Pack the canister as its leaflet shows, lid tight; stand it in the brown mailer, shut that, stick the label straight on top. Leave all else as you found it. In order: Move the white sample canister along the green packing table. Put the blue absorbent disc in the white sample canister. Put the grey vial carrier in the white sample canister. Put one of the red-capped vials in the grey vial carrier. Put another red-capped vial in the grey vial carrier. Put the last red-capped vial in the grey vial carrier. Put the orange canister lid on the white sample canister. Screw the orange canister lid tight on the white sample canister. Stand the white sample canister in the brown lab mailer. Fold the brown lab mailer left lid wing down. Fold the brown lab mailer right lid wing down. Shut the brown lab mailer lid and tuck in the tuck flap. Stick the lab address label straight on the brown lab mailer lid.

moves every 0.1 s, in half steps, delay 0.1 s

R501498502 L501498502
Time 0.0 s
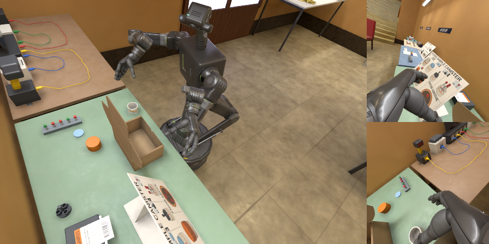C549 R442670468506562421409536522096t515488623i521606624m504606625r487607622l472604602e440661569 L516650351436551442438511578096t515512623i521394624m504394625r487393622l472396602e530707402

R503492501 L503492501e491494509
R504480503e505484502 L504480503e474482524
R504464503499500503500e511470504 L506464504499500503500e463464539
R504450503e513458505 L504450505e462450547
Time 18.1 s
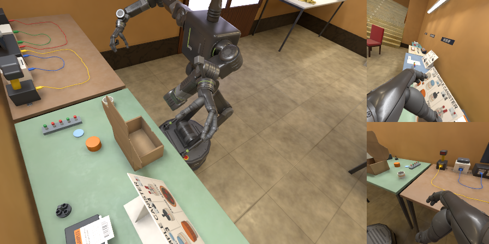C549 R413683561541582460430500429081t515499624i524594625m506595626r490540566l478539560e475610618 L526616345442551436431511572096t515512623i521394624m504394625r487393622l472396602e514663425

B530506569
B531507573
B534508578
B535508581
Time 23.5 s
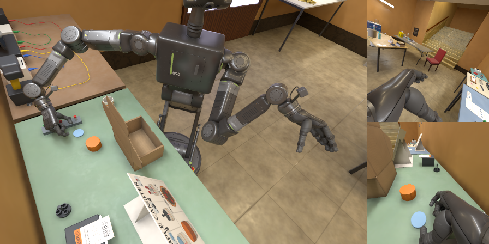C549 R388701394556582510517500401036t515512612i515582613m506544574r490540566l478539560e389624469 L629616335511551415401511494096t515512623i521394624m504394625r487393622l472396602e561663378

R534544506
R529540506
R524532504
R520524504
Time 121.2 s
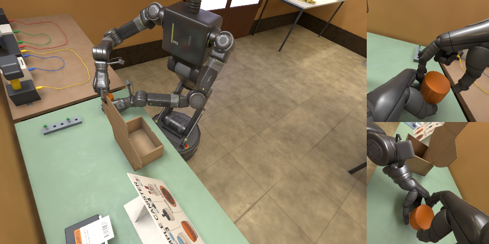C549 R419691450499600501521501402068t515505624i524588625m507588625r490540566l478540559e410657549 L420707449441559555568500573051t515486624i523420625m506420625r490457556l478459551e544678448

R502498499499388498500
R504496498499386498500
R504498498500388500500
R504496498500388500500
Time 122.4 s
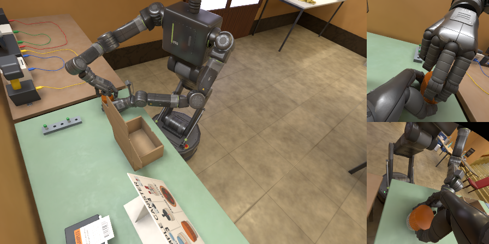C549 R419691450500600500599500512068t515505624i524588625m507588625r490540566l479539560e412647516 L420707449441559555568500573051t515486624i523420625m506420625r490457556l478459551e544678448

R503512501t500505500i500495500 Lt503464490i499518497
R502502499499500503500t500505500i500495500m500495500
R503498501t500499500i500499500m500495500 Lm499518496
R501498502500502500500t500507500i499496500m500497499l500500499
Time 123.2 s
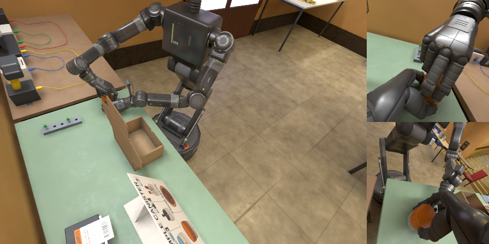C549 R419693450500600500600500497056t515511624i524582625m506583625r490540564l479539558e411649519 L420707449441559555568500573051t515485624i524420625m506420626r490457556l478459551e544678448

R503498501498608501500r500500497
R503498501498612501500m500481496r500500497l500500498
R503498501498612501500r500500497l500500498
R502498499498612501500
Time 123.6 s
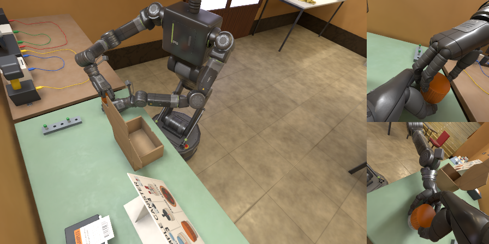C549 R419693450499600500572501431056t515512624i524582625m507583625r490540560l479539555e409654537 L420707449441559555568500573051t515485624i524420625m506419626r490457556l478459551e544678448

R502498499498612501500r500501497l500501498
R503498501499608498500
R503498501499610498500
R502498499500610500500r499501499l500501499
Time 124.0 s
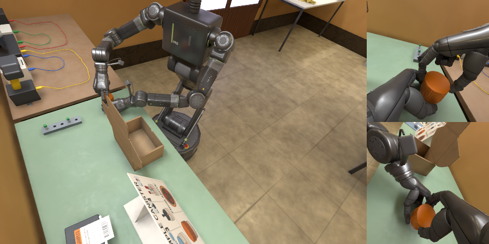C549 R419693450500600500505500400056t515512624i524582625m507583625r490541558l479540553e410657550 L420707449441559555568500573051t515485624i524420626m506419626r490457556l478459551e544678448

R502498499498612501500
R502498499498608501500
R502496499500576500500r500501499l500501499
R502496499501534502500
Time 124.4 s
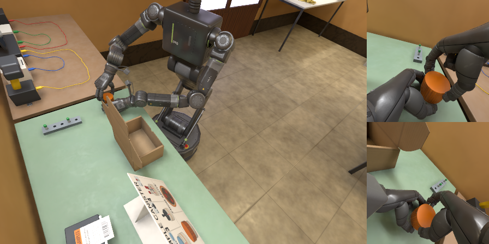C549 R420694450500600499437499422056t515512624i524582625m507583625r490541557l478541552e417666545 L420707449441559555568500573051t515485624i524420626m506419626r490457556l478459551e544678448

hold
Li498519497m500519495
hold
hold
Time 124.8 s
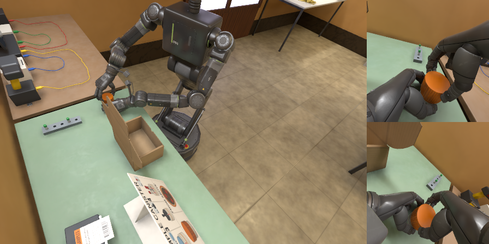C549 R419694450500600499432499427056t515512624i524582625m507583625r490542556l478542551e419668542 L420707449441559555568500573051t515485624i524420626m506419626r490457556l478459551e544678448

Rt503530494i498484498m499484497r500501500
Rt501511499i499494500m500494499
Rt500499500i500501500m500501500r500499500
Rt500499500i500501500r500499500
Rt500499500i500502500m500502500
Rt500499500i500502500m500502500
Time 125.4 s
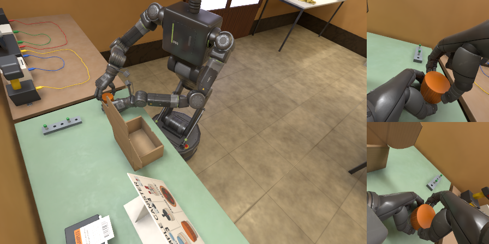C549 R419693450500600500432499427061t514509624i524584625m507585625r490542556l478542551e419668542 L420707449441559555568500573051t515485624i524420626m507419626r490457556l478459551e544678448

Rt500496500i500505500m500505500r500500501l500500501
Rt500494500i500505500m500505500r500500503l500498504
Rt500496500i499503500m500503500r500499504l500499503
Rt500499500i499500500m500499500r500499507l501498505
Rt501501500l500500503
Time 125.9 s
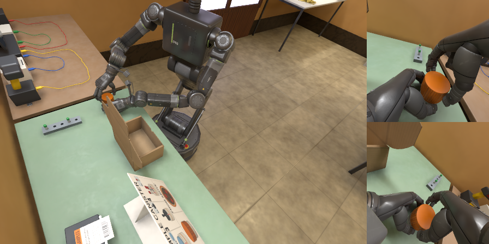C549 R419693450500600499432499427071t514504624i524589625m507590625r490541559l478540554e419668542 L420707449441559555568500573051t515485624i524420626m507419626r490457556l478459551e544678448

Rt501502500i500499500r500499504l500500503
Rr500500502l500500502
R503492501500486500500t500501500r500500502
R502488499500468500500
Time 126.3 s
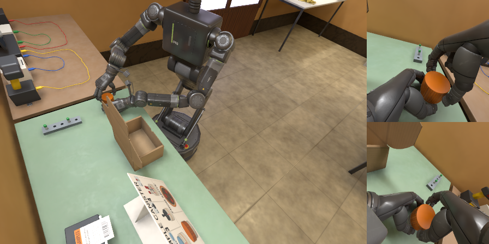C549 R419693450500600500432499427068t515505624i524588625m507588625r490540565l478540558e419668542 L420707449441559555568500573051t515485624i524420626m507419626r490457556l478459551e544678448

R500488500500440500500l501500501
R503494501502416499500
R501496502500400500500
R502496499500396500500l500499501
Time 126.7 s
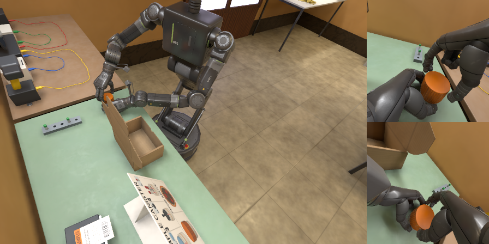C549 R419692450500600501463500407068t515505624i524588625m507588625r490540566l479540559e414663547 L420707449441559555568500573051t515485624i524420626m507419626r490457556l478459551e544678448

R502496499500396500500
R502496499499398498500
R502496499499396498500
R502496499499396498500
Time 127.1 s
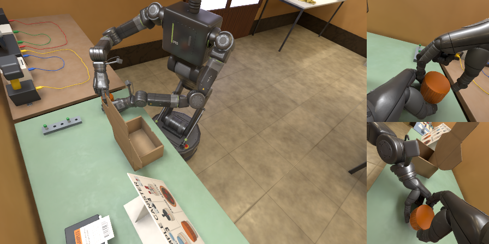C549 R419692450499600501532501405068t515505624i524588625m507588625r490540566l478539560e408655548 L420707449441559555568500573051t515485624i524420626m507419626r490457556l478459551e544678448

R504496498500396500500
R504498500500400500500
R504496500498430501500
R503496501
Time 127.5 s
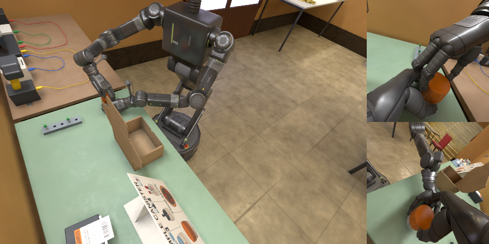C549 R419692450500600500585501448068t515505624i524588625m507588625r490540566l478539560e408652534 L420707449441559555568500573051t515485624i524420626m507419626r490457556l478459551e544678448

R501496502500494500500
hold
hold
R503506501t500505500i500495500m500495500
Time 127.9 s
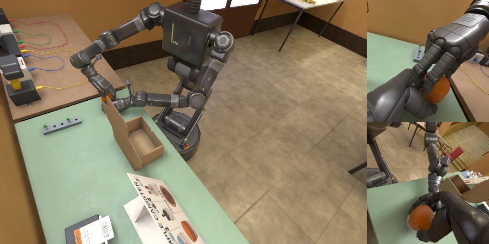C549 R419692450500600500592500461068t515505624i524588625m507588625r490540566l478539560e408651531 L420707449441559555568500573051t515485624i524420626m507419626r490457556l478459551e544678448

R503512501
R503510501t500505500i500495500m500495500
Rt500499500i500495500m500495500 Lt504464490
Rt500499500i500495500m499500500
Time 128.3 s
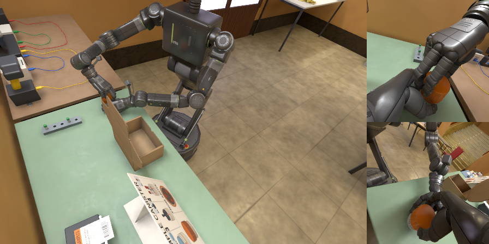C549 R419693450500600500592500461060t515509624i524584625m507584626r490540566l478539560e409652531 L420707449441559555568500573051t515485624i524420626m507419626r490457556l478459551e544678448

R502498499500502500500t500508500i500497500m500497499
R500498500500516500500t501524497i499492499m500491498r500500497l501500498
R501498502500534500500t502536493i499486498m500484496
R503500501501566502500t503537492i498483498m499483496r500500497l501500497
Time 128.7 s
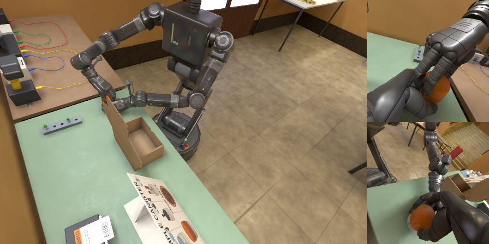C549 R419693450500600500590500457058t515510624i524582625m507583625r490540566l479539559e409652531 L420707449441559555568500573051t516485624i524420626m507420626r490457556l478459551e544678448

R503500501501592502500t503537491i498480497m499480495r500500497l501500497
R503498501498604501500r500500497
R503498501498608501500t505537491r500500497l501500498
R502498499498610501500t507537491r500500497l500500498e511520546 Lt504465490i497520496
